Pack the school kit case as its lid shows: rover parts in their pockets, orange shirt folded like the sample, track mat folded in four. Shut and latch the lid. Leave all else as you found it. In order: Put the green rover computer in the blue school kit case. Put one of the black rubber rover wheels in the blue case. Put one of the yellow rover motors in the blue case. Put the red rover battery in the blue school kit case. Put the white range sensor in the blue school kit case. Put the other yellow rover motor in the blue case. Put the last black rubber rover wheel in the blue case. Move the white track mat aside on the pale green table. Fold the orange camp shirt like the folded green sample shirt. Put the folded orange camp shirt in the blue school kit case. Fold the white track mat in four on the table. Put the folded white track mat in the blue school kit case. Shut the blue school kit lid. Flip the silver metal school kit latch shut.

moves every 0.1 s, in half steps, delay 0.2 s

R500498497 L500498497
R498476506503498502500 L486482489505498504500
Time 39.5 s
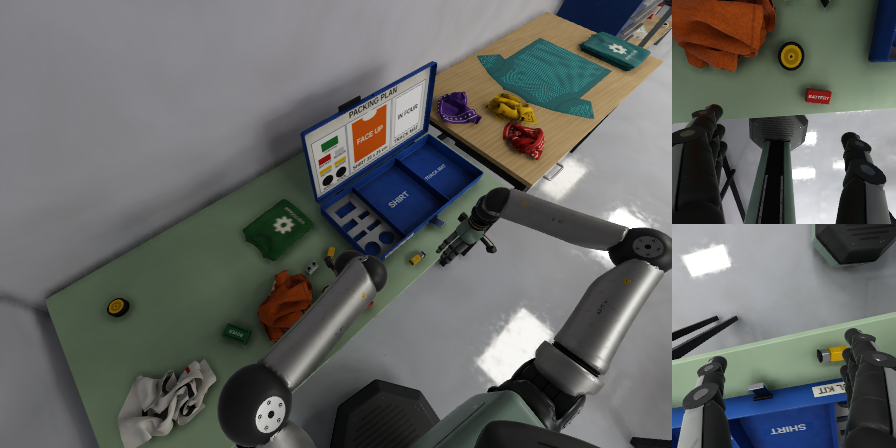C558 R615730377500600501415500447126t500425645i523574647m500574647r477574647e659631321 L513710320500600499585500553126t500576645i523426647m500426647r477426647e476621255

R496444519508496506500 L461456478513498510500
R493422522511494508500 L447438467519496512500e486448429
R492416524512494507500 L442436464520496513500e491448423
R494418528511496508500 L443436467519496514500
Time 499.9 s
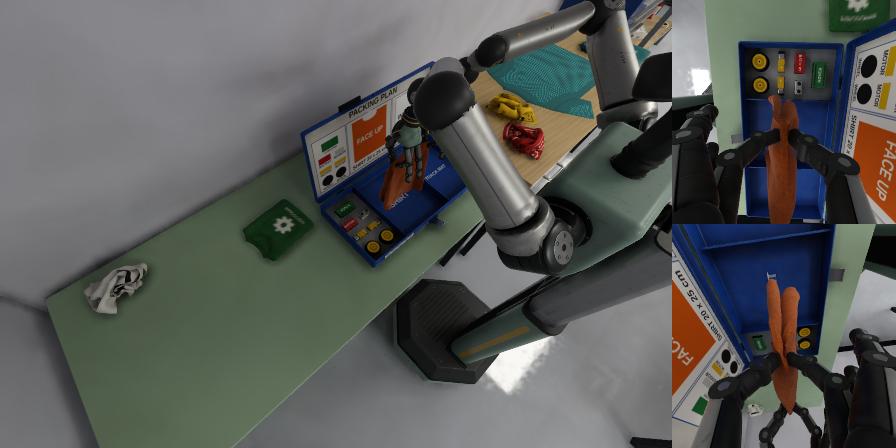C558 R587679452475594476562496422003t500488645i523578645m500508646r477578646e678589476 L557681428489598486439504579003t500512644i523422645m500491645r477417643e552581367

B500480500
B500485500
B500490500
B500495500
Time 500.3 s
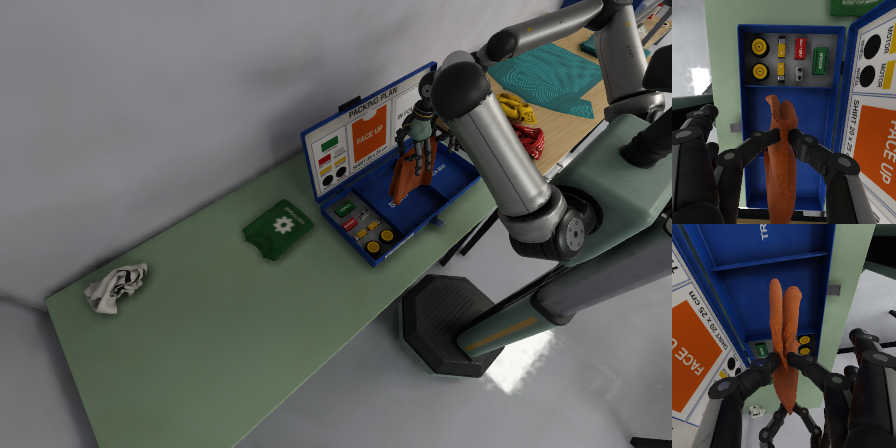C558 R593679458475594476562496422003t500488645i523578645m500508646r477578646e685589482 L564681434489598486439504579003t500512644i523422645m500491645r477417643e559581373

hold
hold
hold
hold
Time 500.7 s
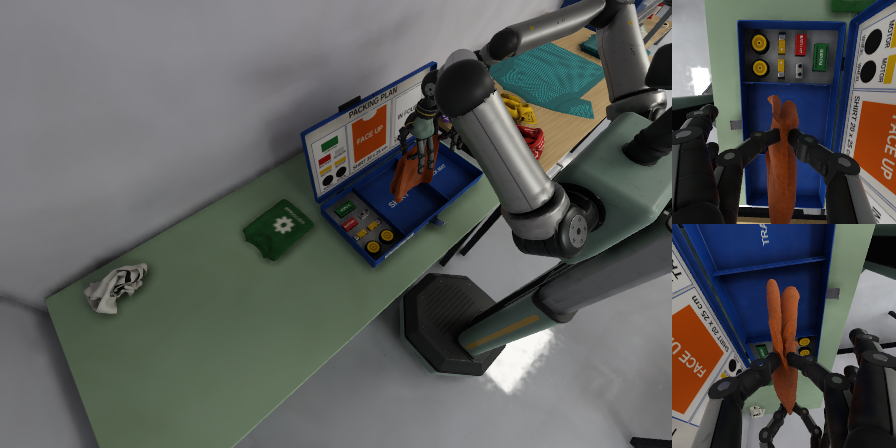C558 R594679459476594476562496422003t500488645i523578645m500508646r477578646e686589482 L565681434489598487439504579003t500512644i523422645m500491645r477417643e560581374

hold
hold
hold
hold
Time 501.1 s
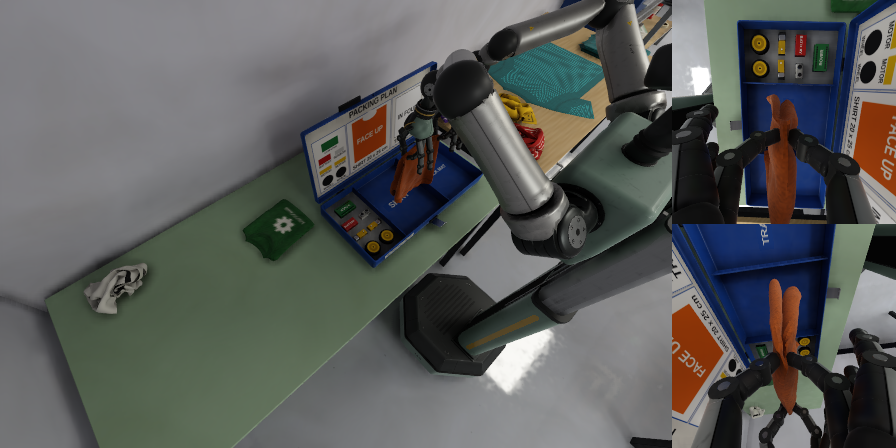C558 R594679459476594476562496422003t500488645i523578645m500508646r477578646e686589482 L565681434489598487439504579003t500512644i523422645m500491645r477417643e560581374

hold
hold
hold
hold
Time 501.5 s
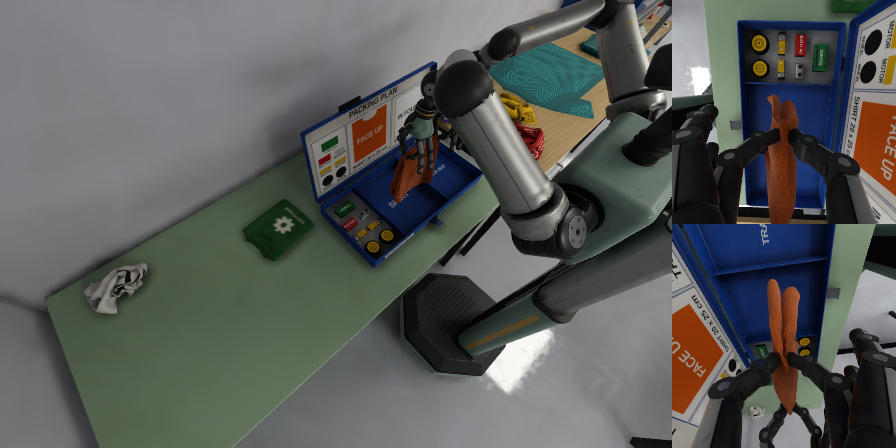C558 R594679459476594476562496422003t500488645i523578645m500508646r477578646e686589482 L565681434489598487439504579003t500512644i523422645m500491645r477417643e560581374

hold
R485502514505500504500 L485502514505500504500
R468508529508498506500 L469506527508498506500
R462510534508498506500 L463510532508498506500
R462510534508500509500 L462510534508500509500
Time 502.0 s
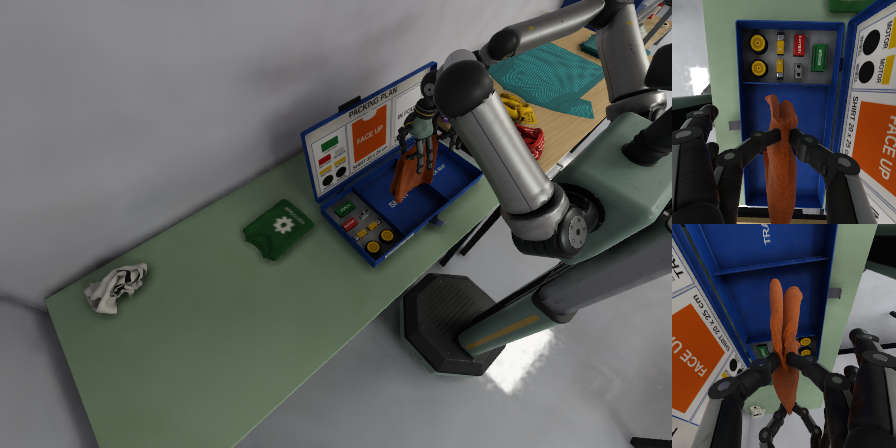C558 R592680461474594478562499422003t500488645i523578645m500508646r477578646e683590482 L562681437487599489439501579003t500512644i523422645m500491645r477417643e560582375

R465508533508500509500 L465508533508500509500
R466508535510498507500 L467508533510498507500
R466508535510498507500 L466508532510498507500
R466510532508500509500 L464508531508498509500
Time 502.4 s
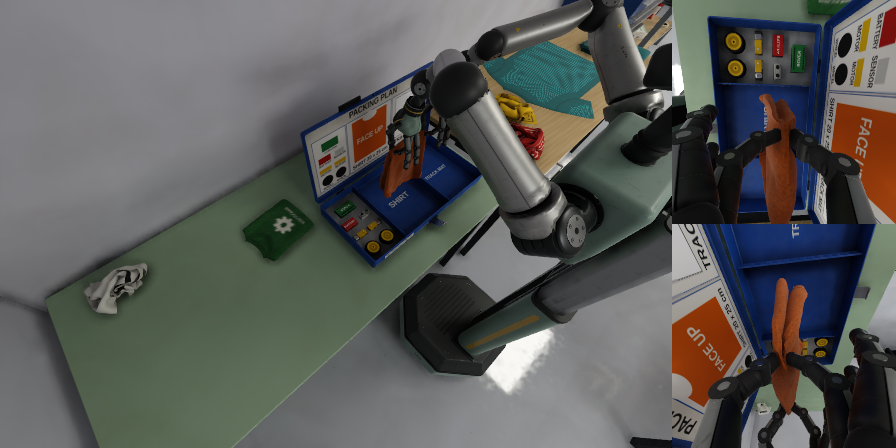C558 R583682470469594483563507422003t500488645i523578645m500508646r477578646e678592482 L554684445482598495438493578003t500512644i523422645m500491645r477417643e560585379

R469512527507500508500e478510496 L471512528507500508500
R477516523506500505500 L479516524506500505500
R481516521506500505500 L481516521506500505500
R483516520505500506500 L483516520506500505500e491530516
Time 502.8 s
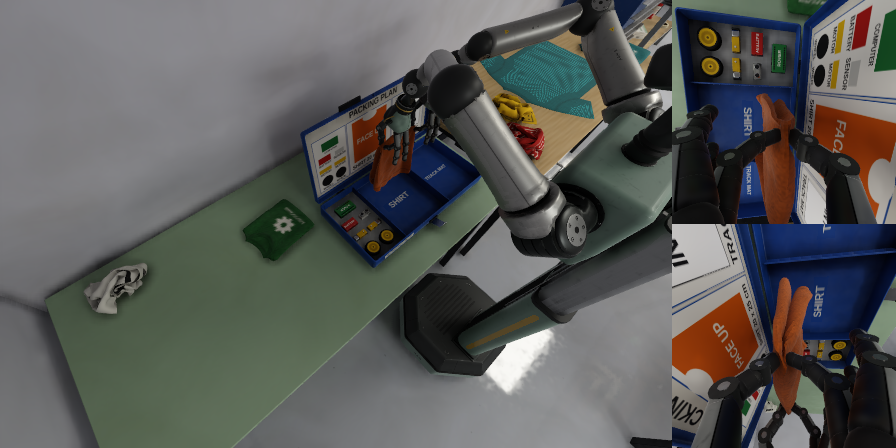C558 R576685477465593489563514424003t500487645i523578645m500508646r477578646e674594481 L547687452477597500438486577003t500512644i523422645m500491645r477417643e560588382

R481516521505500506500 L481516521506500505500e491532516
R483518520505500504500 L481518518505500504500
R488518513 L489518512
R496518505 L496520505
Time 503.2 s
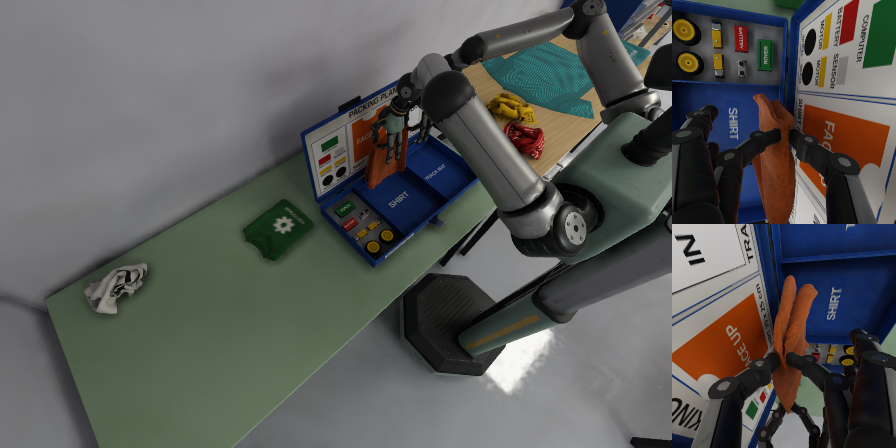C558 R571689482461592492562519424003t500487645i523578645m500508646r477578646e671598481 L542691457474597504439481577003t500512644i523422645m500491645r477417643e559593385

R500520500 L499520502
R500520500 L500520500502500501500
R499520502 L500520500
R499520502 L497520500e494524511
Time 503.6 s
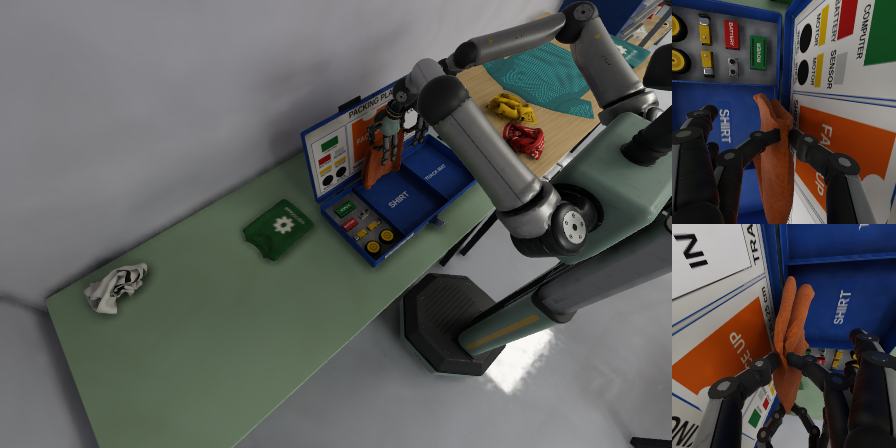C558 R570694484461592493562520424003t500487645i523578645m500508646r477578646e669601482 L541696459474596504439480577003t500512644i523422645m500491645r477417643e558596386

R500512500 Le496520509
L501502498
hold
hold
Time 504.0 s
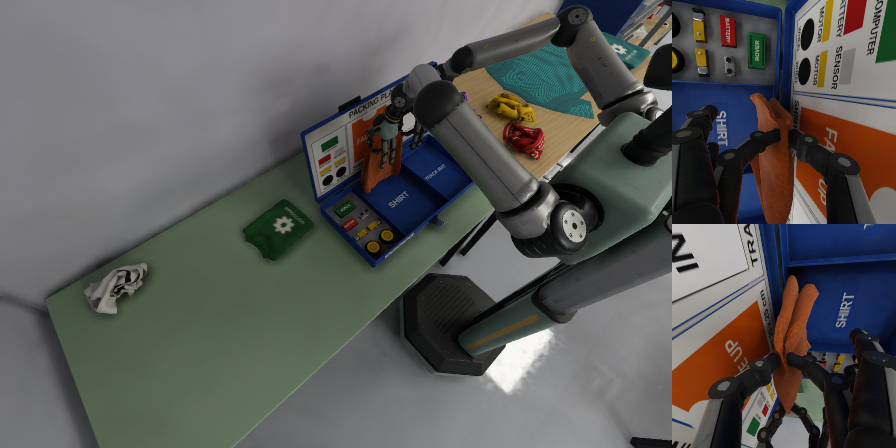C558 R569698484461592493562520424003t500487645i523578645m500508646r477578646e668603482 L540699459473596505439480576003t500512644i523422645m500491645r477417643e557599387

hold
hold
hold
R503498500
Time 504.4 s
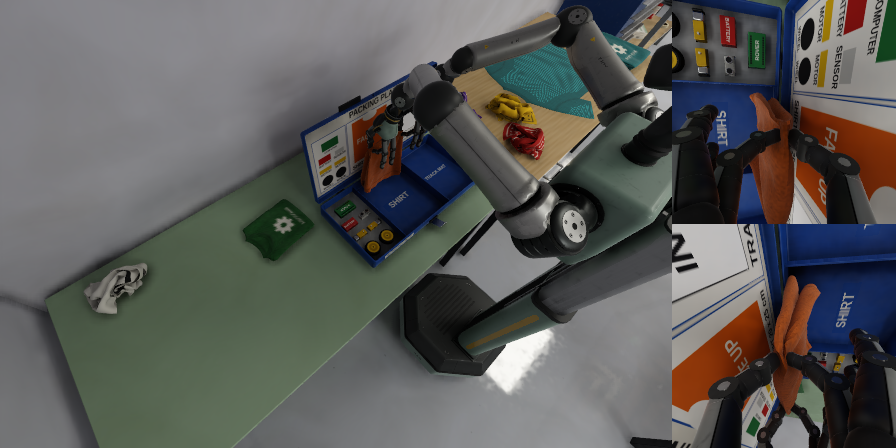C558 R569698484461592493562520424003t500487645i523578645m500508646r477578646e669602482 L540699459473596505439479576003t500512644i523422645m500491645r477417643e557599387

hold
hold
hold
hold
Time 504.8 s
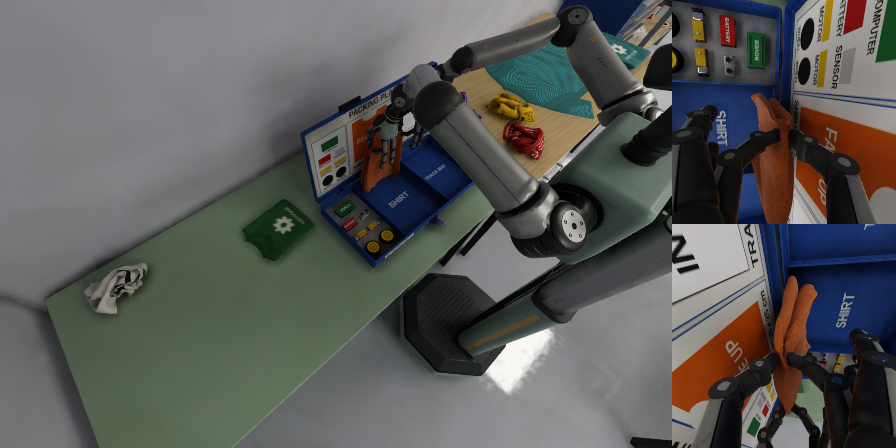C558 R569698485461592493562520424003t500487645i523578645m500508646r477578646e669602482 L540699459473596505439479576003t500512644i523422645m500491645r477417643e557599387

hold
hold
hold
R502504494 L504504495498500499500
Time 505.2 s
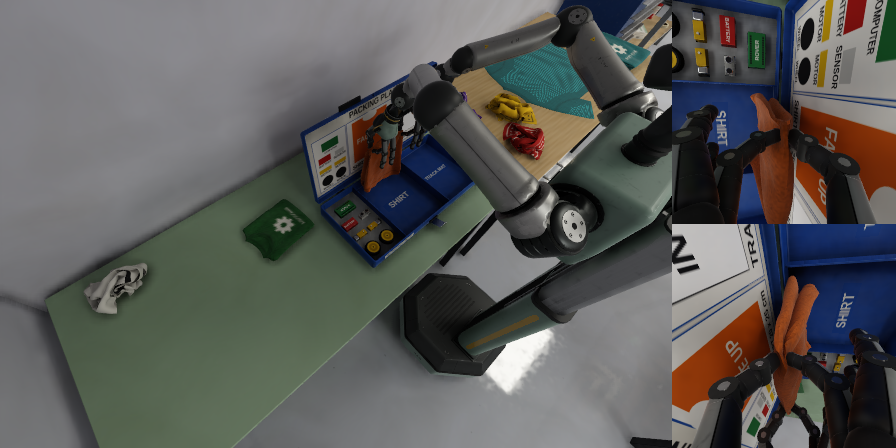C558 R569698485461592493562520424003t500487645i523578645m500508646r477578646e669602482 L540699459473596505439479576003t500512644i523422645m500491645r477417643e557599387

R504510491498500499500 L505510494
R504514491 L505514494498500499500
R506514489498500499500 L506514492498500499500
R511514486498500499500 L511514486497500498500
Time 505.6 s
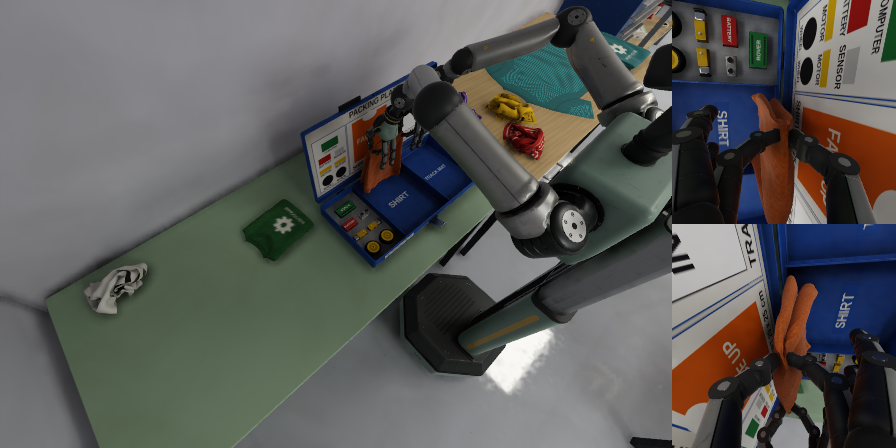C558 R570699484462592492562519424003t500487645i523578645m500508646r477578646e668604483 L541701459474597504439480577003t500512644i523422645m500491645r477417643e557600387

R516512482497500498500 L514514481497500498500
R517512480497500498500 L517512480497500498500
R517512480497500498500 L519512479497500498500
R517512480497500498500 L517514480497500498500
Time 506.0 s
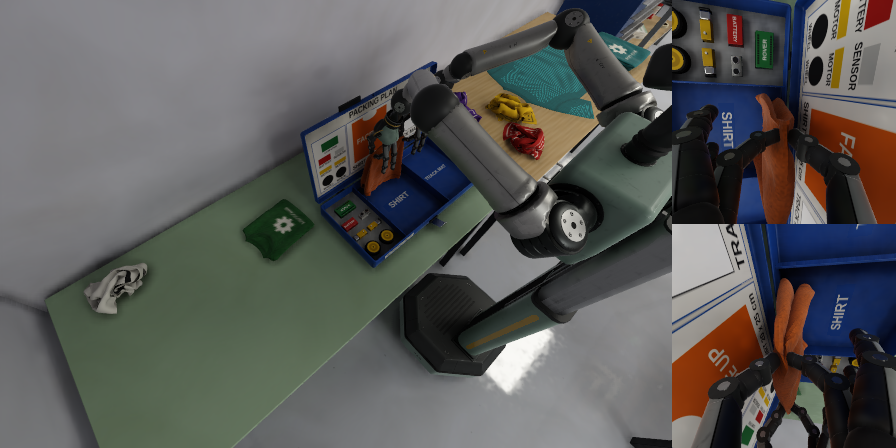C558 R572703481463592490562517424003t500487645i523578645m500508646r477578646e669605484 L543704456476597502439483577003t500512644i523422645m500491645r477417643e556601387

R517514480495500496500 L517514480495500496500
R520518477495500494500 L520518477495500494500
R525522474493500492500e494508501 L522522474493500492500
R525524471492500494500e496510502 L525526471492500494500
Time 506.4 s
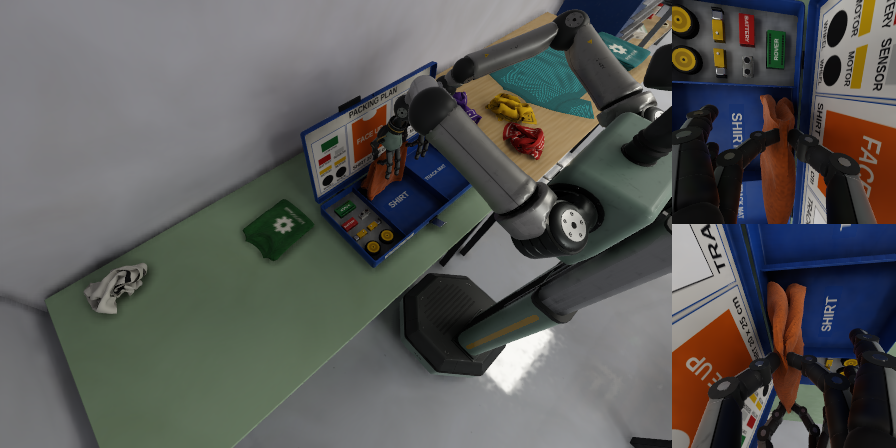C558 R575706477465593488563513423003t500487645i523578645m500508646r477578646e670606484 L547708452478598499438487578003t500512644i523422645m500491645r477417643e554603386

R525526471492500494500 L525526471492500494500
R526526472493500492500 L525526471493500492500
R525524474493500492500 L523524473493500492500
R523526473490500493500 L523526473492500494500
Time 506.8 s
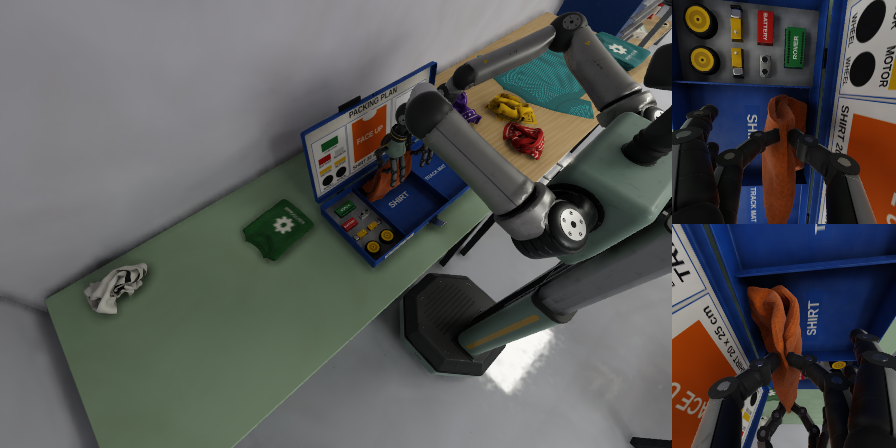C558 R581712471470594482563505423003t500487645i523578645m500508646r477578646e670609485 L552714446483598493438495578003t500512644i523422645m500491645r477417643e553605386

R522528474492500494500 L522528474492500494500
R523530477492500494500 L524530475490500493500
R523530477493500492500 L522530474492500491500
R521528476493500492500 L521528476493500492500
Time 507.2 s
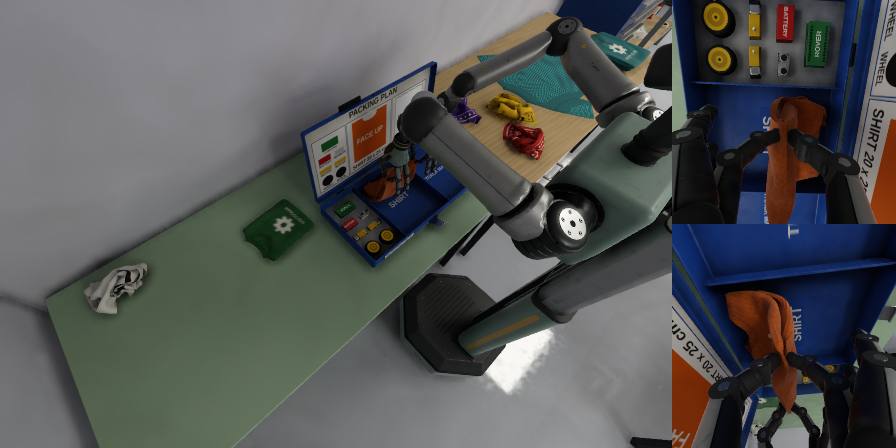C558 R585719465475594477563497423003t500488645i523578645m500508646r477578646e670613486 L557720440488598487438503578003t500512644i523422645m500491645r477417643e552610387

R522528474492500494500 L521528473492500494500
R522528474492500494500 L522528474492500494500
R523528477492500494500 L521528476494500495500
R514516485 L512516487497500498500
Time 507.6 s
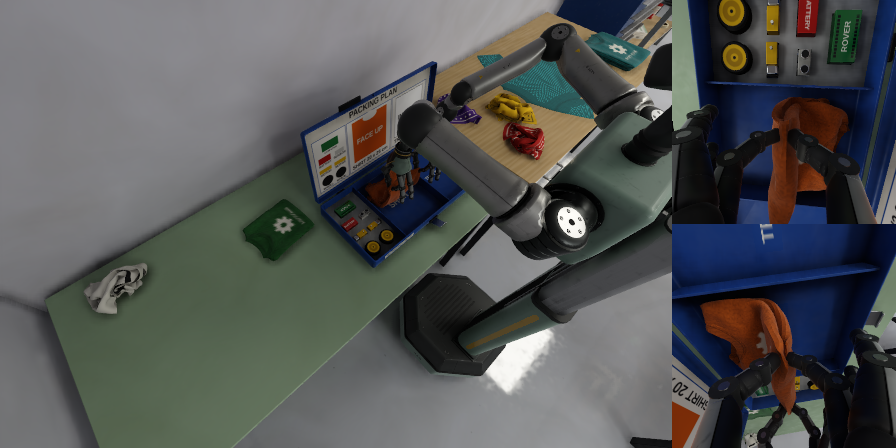C558 R590726460480594471563490423003t500488645i523578645m500508646r477578646e669617487 L561727435494598481438511578003t500512644i523422645m500491646r477417643e551614388

L505504494
hold
hold
hold
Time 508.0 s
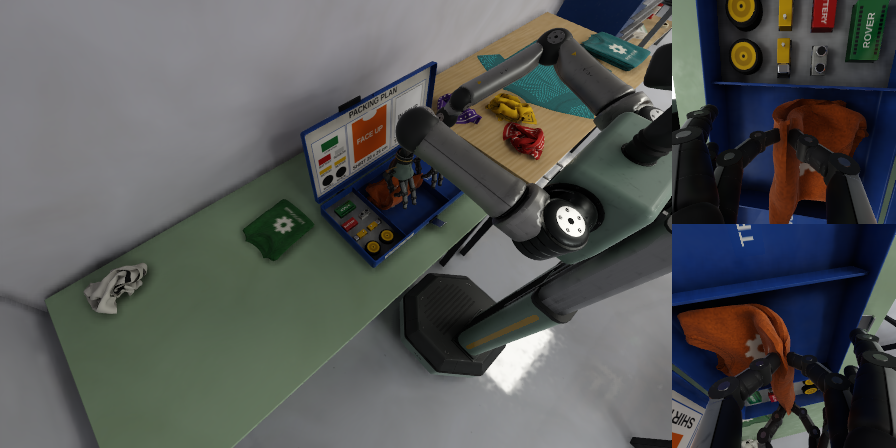C558 R592729457482593468562486423003t500488645i523578645m500508646r477578646e669619488 L563730432495598479439514578003t500512644i523422645m500491646r477417643e551616388

hold
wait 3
R511512486498500496500 L511512486496500495500e502506504
R522524474493500492500 L522526474493498492500
R525528471490500493500 L525530471492498494500
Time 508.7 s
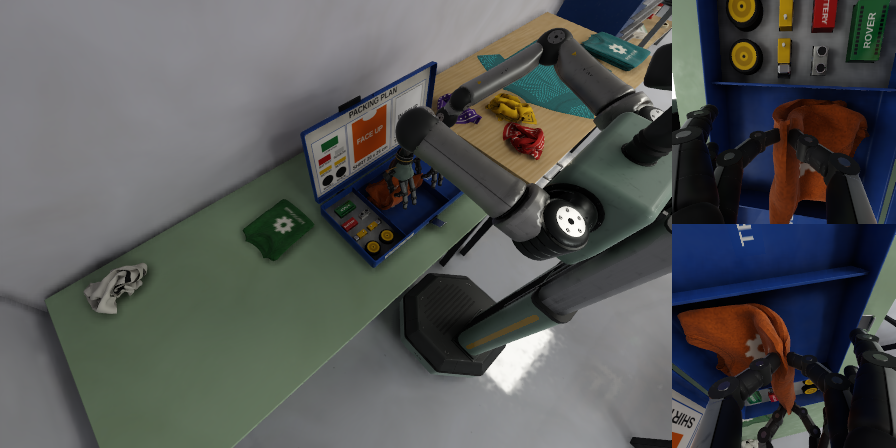C558 R593730456483593468562485423003t500488645i523578645m500508646r477578646e669620487 L564731431497597477439516577003t500512644i523422645m500491646r477417643e551616388

R523528473492500494500t500508497e501534506 L525528471492500494500m500511495
R526530469493498492500e498540503 L525528471493500492500
R526528472493498492500e496530502 L523528473493500492500
R521522476492500494500m500487494 L519524474492500494500
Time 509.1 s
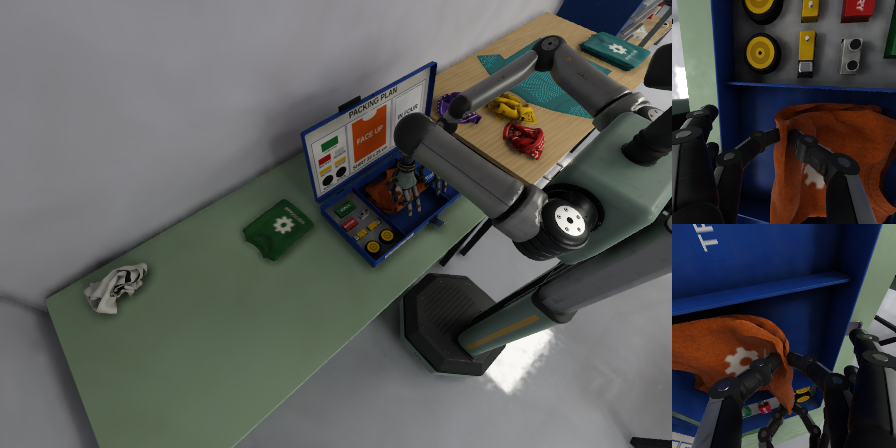C558 R598737450488592462562477425003t500488645i523578645m500509646r477578646e669627488 L570738425502596472439524576003t500512644i523422645m500491646r477417643e551621389

R517516478492500494500 L517518478494500495500
R516514482494500495500 L517514480495500494500
R516516482494500495500 L517514480495500494500
R516516482494500495500 L514514481494500495500
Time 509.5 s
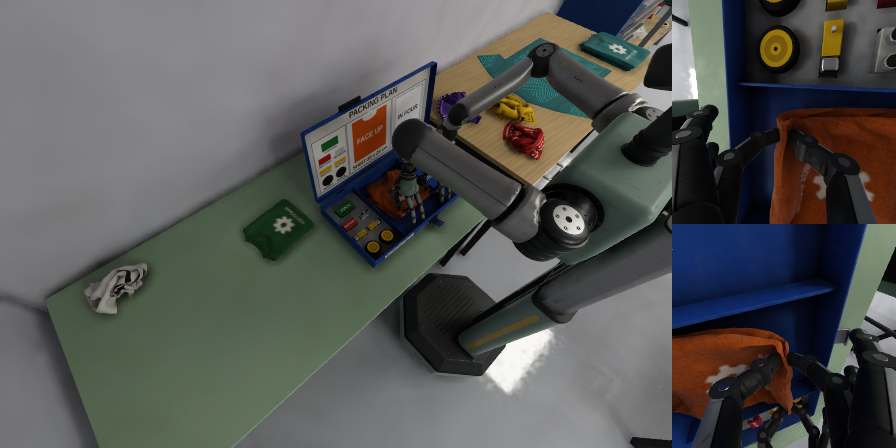C558 R602741445493590457560470426003t500488645i523578645m500509646r477578646e668631488 L574743420507594467441530574003t500512644i523422645m500491646r477417643e550625389

R516514479495500494500 L514516481494500495500
R516514479495500494500 L517516480494500495500
R516514482495500496500 L516514482494500495500
R510508490497500498500 L510508487e499518502
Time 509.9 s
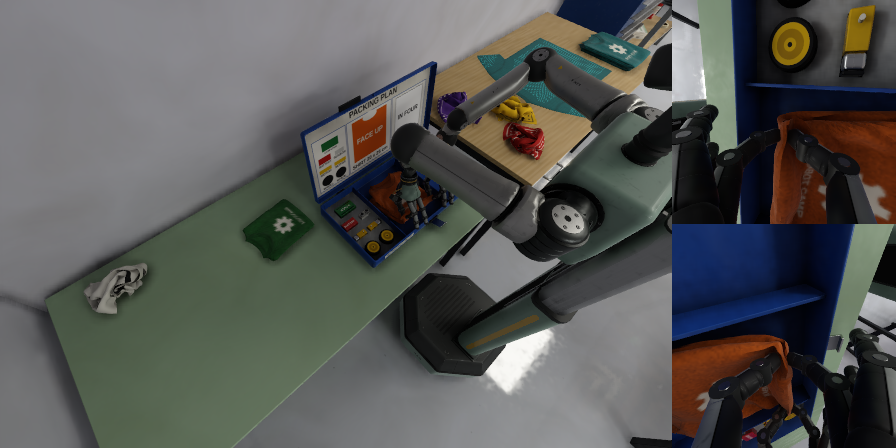C558 R605745441496588453559464428003t500488645i523578645m500509646r477578646e668634488 L577746416510592462442536573003t500512644i523422645m500491646r477417643e551629390

Le498512499
R501498498 L501498498
hold
hold
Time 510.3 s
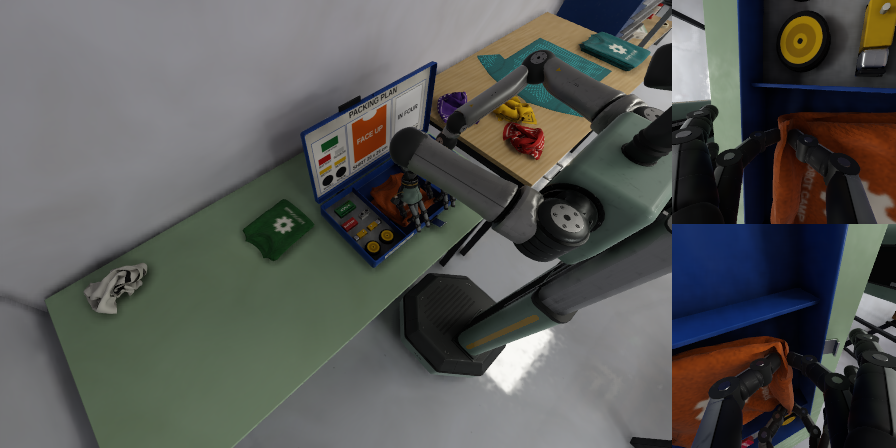C558 R607746440497587452559462428003t500488645i523578645m500509646r477578646e668635488 L578748415511591461442538572003t500512644i523422645m500491646r477417643e550631390

Rr500500499
Rt500502498i500506497m500494496r500507496 Lt500498498i500494497m500505497r500495497
Rt500493500i500517490m500506499r500516491 Lt500507500i500483491m500494500r500489493
Rt500487500i500517490m500514500r500523486 Lt500514501i500481488m500486501r500483488
R502498497t500486501i500513491m500516501r500516489 Lt500514501i500485490m500485501r500486489
Ri500511492m500511501r500510492 Li500490492r500491492
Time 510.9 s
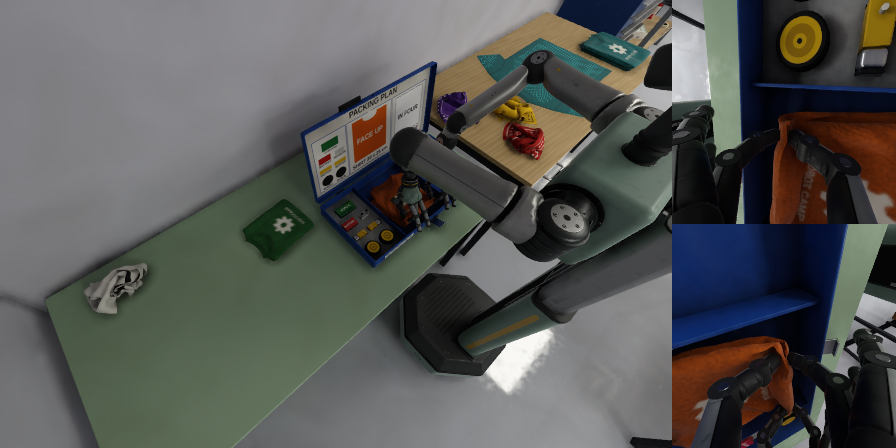C558 R607746440497587452559462428009t500485644i523588640m500512645r477588640e668635488 L578748415511591461442538572010t500515644i523411639m500488646r477410639e550631390

Rt500495500i500508493 Lt500504500i500494495m500496500r500495496
Rm500501500
Rr500503497 L502498497i500497498
hold
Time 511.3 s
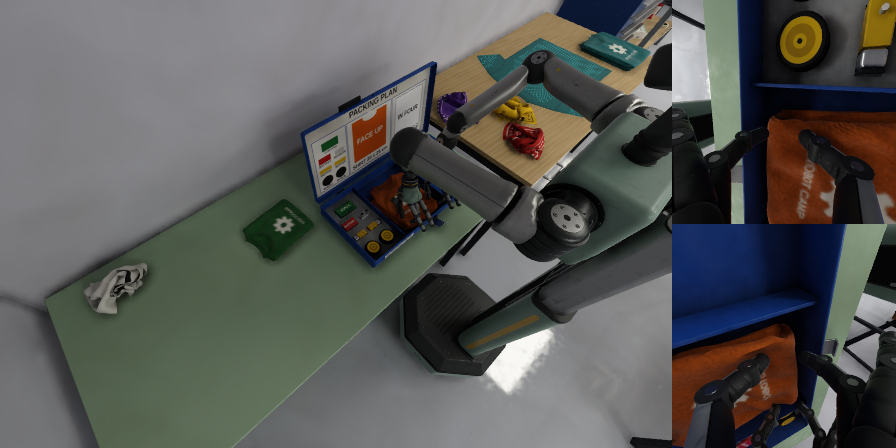C558 R607746440497587452559462428033t500474645i523601630m500525647r477601631e668635488 L578748415511591461442538572033t500526645i523399631m500475647r477397629e550631390

R501498498 Li500498498
Rr500503497 Li500499499
L501496498
R502498497 L502496497
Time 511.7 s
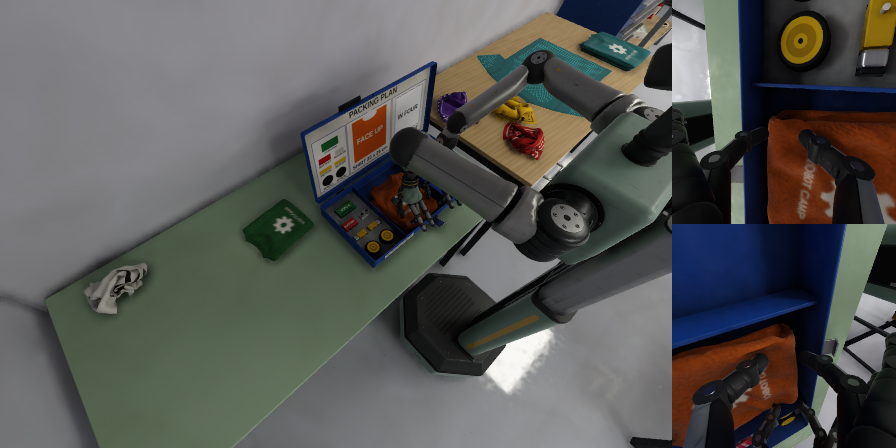C558 R607746440497587452559462428034t500473645i523603629m500525647r477600631e668635488 L578747414511591461442538572033t500526645i523397629m500475647r477397629e550631390

R502496497
hold
R501496498t500498500m500502500 L501496498t500502500m500498500
R501488498t500497500m500503500 L501488498t500504500m500497500
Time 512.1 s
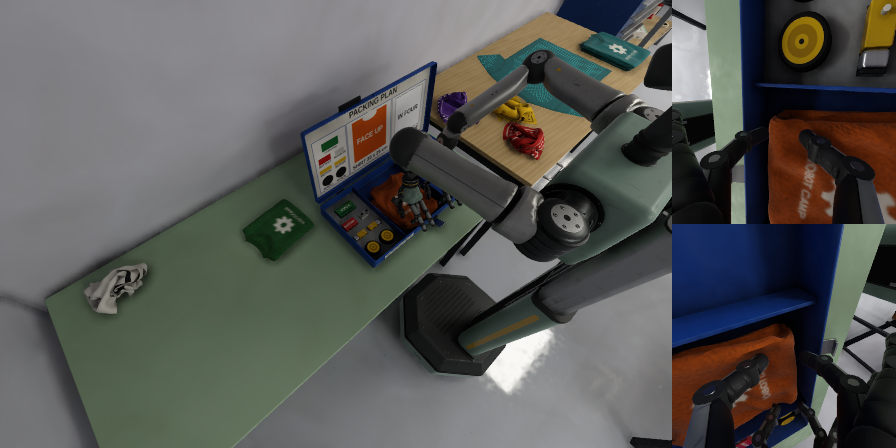C558 R607746440497587452559462428034t500473645i523603629m500525647r477600631e668635488 L578747414511591461442538572033t500526645i523397629m500475647r477397629e550631390

R501478498 L501478498
R501474498 L501474498t500502500
R500474500 L500474500
R500474500 L500472500
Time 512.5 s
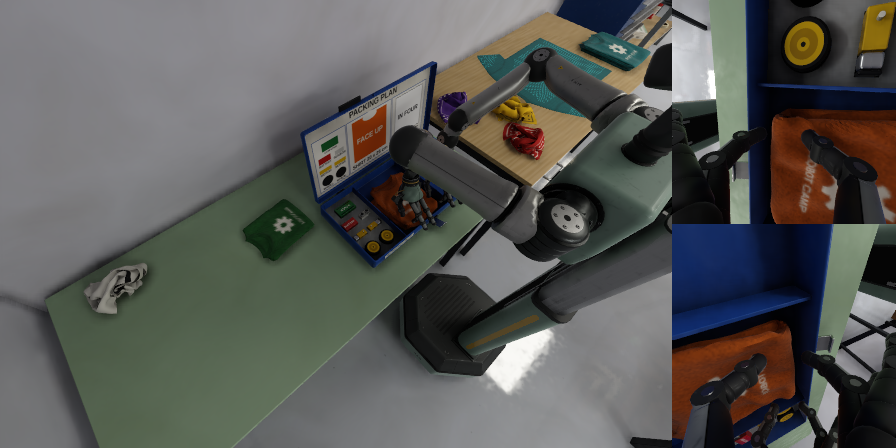C558 R607742440497587452559462428039t500471645i523603629m500527647r477600631e669633489 L578743414511591461442538572039t500529645i523397629m500473647r477397629e550628389

R500472500 L500472500
R498468503 L499468502
R495462506 L496462505
R495460506 L492458507
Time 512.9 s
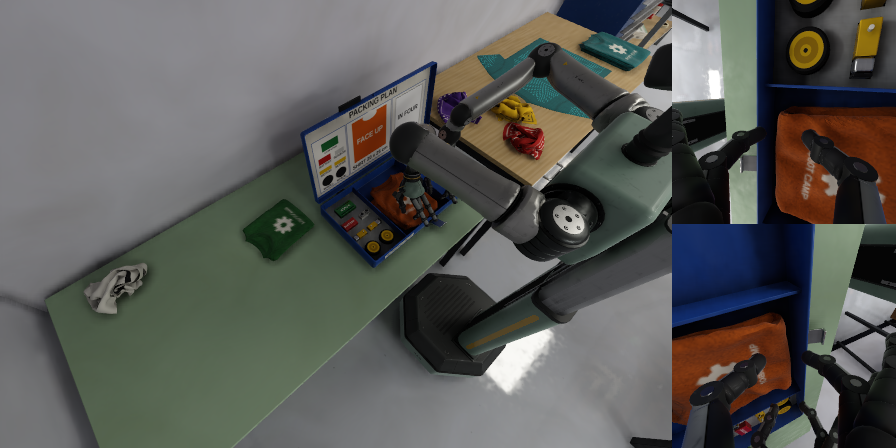C558 R606736440497587452559462428039t500471645i523603629m500528647r477600631e670629489 L578737415511591461442538572039t500529645i523397629m500472647r477397629e549624388

R495462506e500472497 L494462505
R498476503 L498478503
L500492500
L501498498
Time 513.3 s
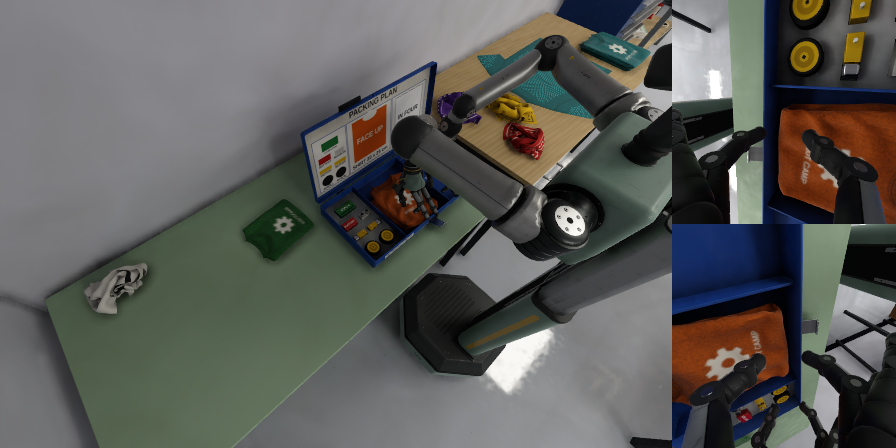C558 R605729442497588452559462428039t500471645i523603629m500528647r477600631e671624489 L576730416511591461442538572039t500529645i523397629m500472647r477397629e549620387

hold
hold
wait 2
L501500498
hold
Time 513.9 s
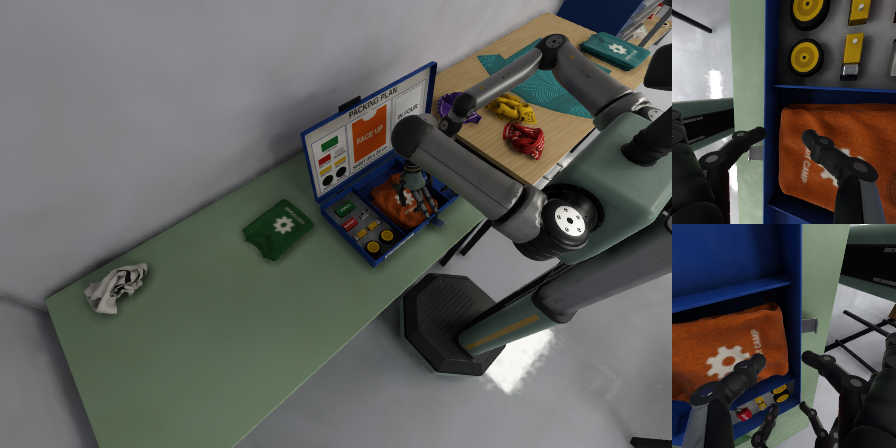C558 R605729442497587452559462428039t500471645i523603629m500528647r477600631e671624489 L576730416511591461442538572039t500529645i523397629m500472647r477397629e549620387

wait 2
R503488502507498500500t500497500m500504500 L495488496507510500500t500504500m500496500
R504478508513498502500t500493500m500507500 L488476496514520501500t500507500m500493500
R506474509515498504500t500491500m500509500 L485470494518524503500t500510500m500491500
R508474509516496502500t500492500m500507500 L485472494516524502500m500493500
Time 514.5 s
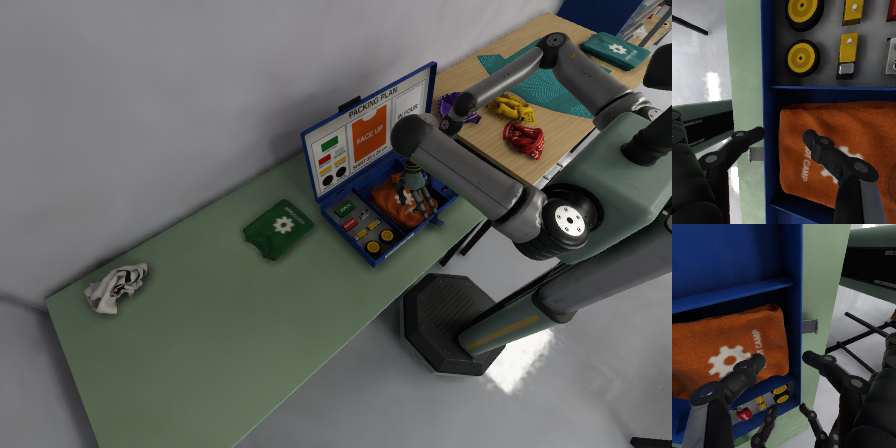C558 R605727443497590456560466427045t500468645i523603629m500531647r477600631e671621489 L575728417508593465448534578045t500532645i523397629m500469647r477397629e547617384

R506474509516496502500t500495500 L485472496516524502500t500505500
R504476511516496502500 L485474496516524502500
R506476509516496502500 L485474496516522502500e491468468
R506476509516496502500 L485474496516522502500
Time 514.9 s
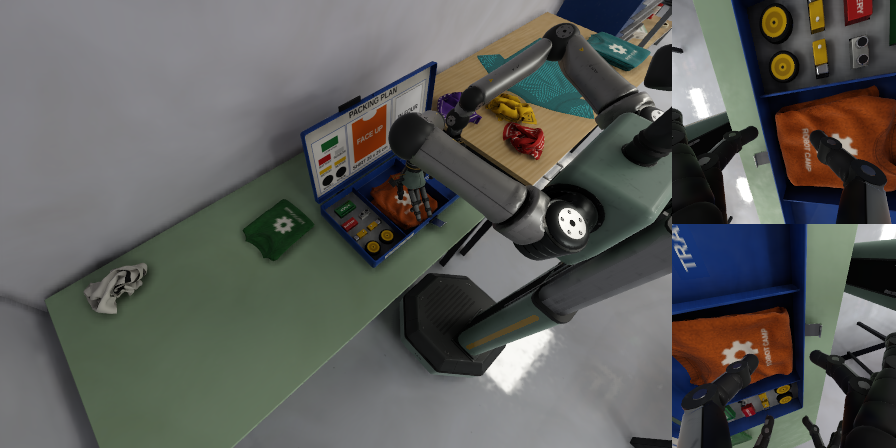C558 R606721446496594467562476425058t500461645i523603629m500537647r477600631e672614488 L571722416501597476463523590058t500539645i523397629m500463647r477397629e544610376

R508476509516496502500 L485472494516524502500
R506474509516496502500 L485472494516524502500
R506474509514498501500 L484474495515522504500
R506476509513498502500 L486476495515524504500
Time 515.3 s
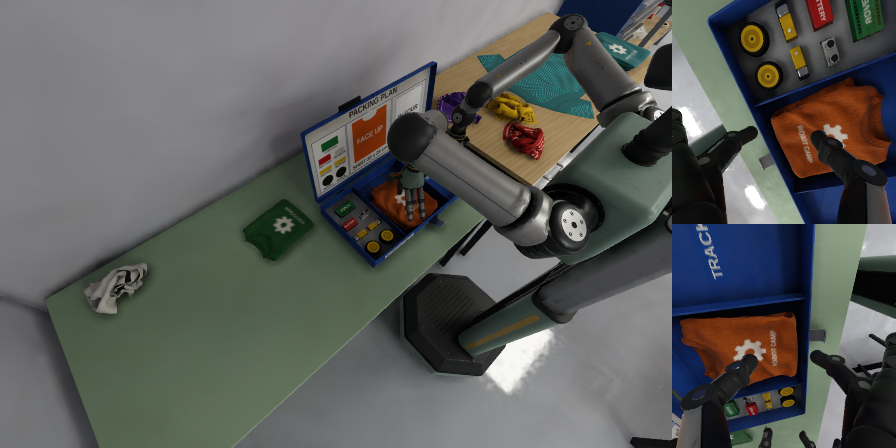C558 R608716448496597478565486425059t500461645i523603629m500537647r477600631e672608486 L567716416497599489480511597059t500539645i523397629m500463647r477397629e542604367

R510480513512498501500 L486478495511526506500
R516484515510498500500 L485480494507530510500
R518484516507500500500 L485484494506530512500
R519486514507500500500 L485486494506530512500e494498481
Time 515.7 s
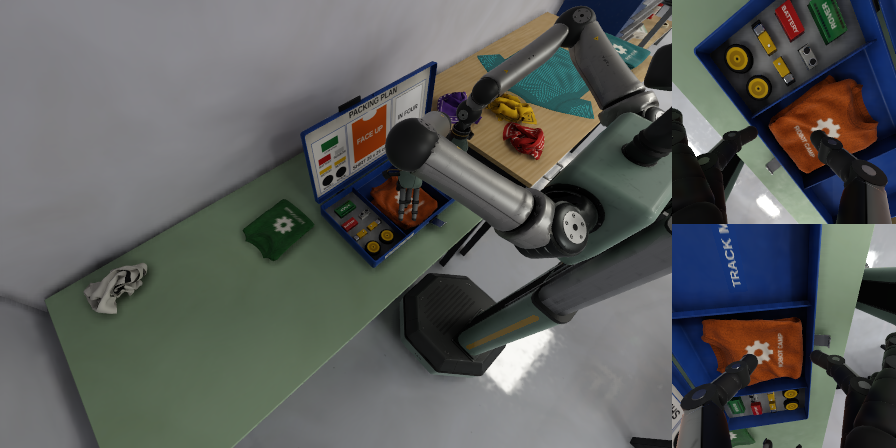C558 R609712451495599487566493425059t500461645i523603629m500537647r477600631e673603485 L563712415491600498500502600059t500539645i523397629m500463647r477397629e541600360

R516484515507500500500 L486486492506532512500e490508477
R516484515507500500500 L486484492506532512500e491506476
R516486515507500500500 L483484492506530512500e495498476
R516486515507500500500 L485484494506530512500
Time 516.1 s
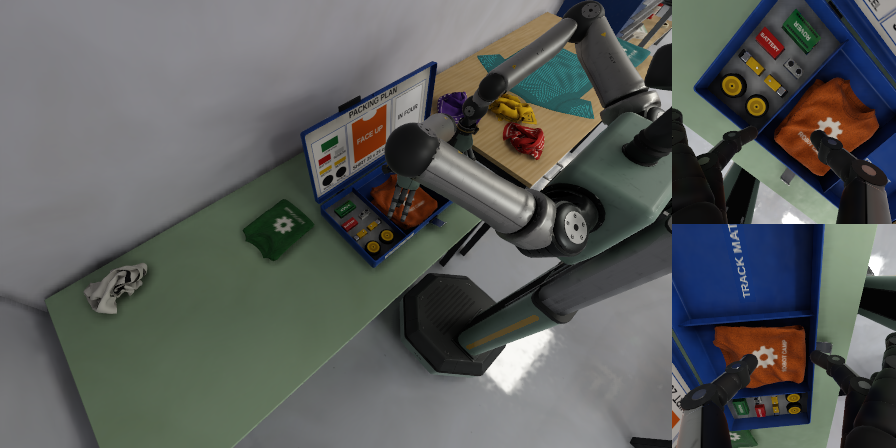C558 R613709455495600492566497425059t500461645i523603629m500537647r477600631e677600485 L559709414483598506524498597059t500539645i523397629m500463647r477397629e539600355

R518484516507500500500 L485486494504530511500
R518484516507500500500 L486486492504530511500e488510466
R516486515507500500500 L486484492506530512500e485522461
R518486513508500499500 L483484492506530512500
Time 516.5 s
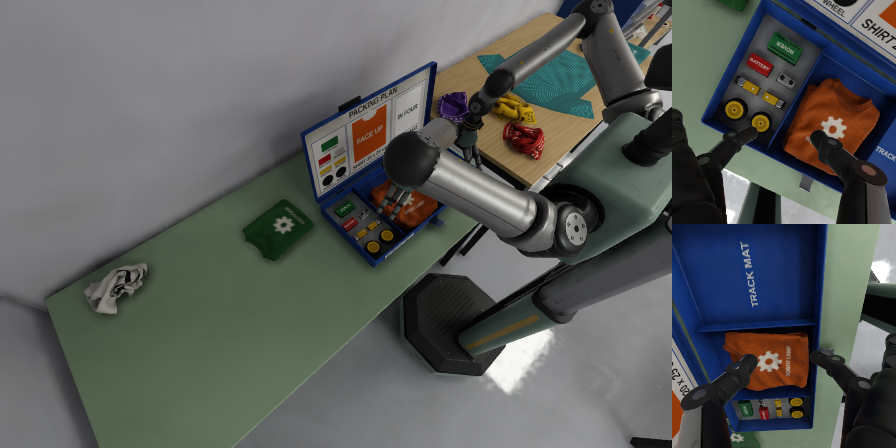C558 R616706459494600497566502425059t500461645i523603629m500537647r477600631e680596485 L555706413477596515546497589059t500539645i523397629m500463647r477397629e537600348

R516484515508502499500e509484494 L483486492506530512500
R516484515507502500500e512482494 L486486492506532512500
R518484516507500500500 L486484492506532512500
R516486515507500500500 L485486494506528512500e491524448
